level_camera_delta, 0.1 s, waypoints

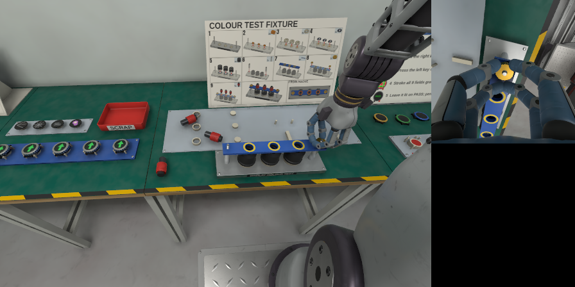R 308 441 371, 0 100 1, 31 1 -95, 10, tips 20 -10 143, 18 16 146, -18 5 141, -18 -5 141. Base. Head -4 51. Camera 546, 0 78 63, 100 0 0

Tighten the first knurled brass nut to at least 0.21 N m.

R492500495499502500490t498519490i500464479m500477486r500523486 E501500
